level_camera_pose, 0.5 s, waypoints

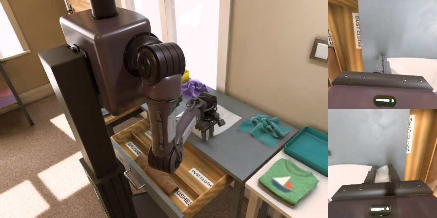R 131 792 827, 3 100 3, -79 4 -62, 36. L -27 791 1015, 3 100 2, 79 -4 61, 2. Base. Camera 1613, -6 59 80, 100 10 0
R533698457503600503421504438036 L493698504503600502579496561002 B500500500

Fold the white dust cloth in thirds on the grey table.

R531693455503600502421504438036 L493698504503600502579497561004
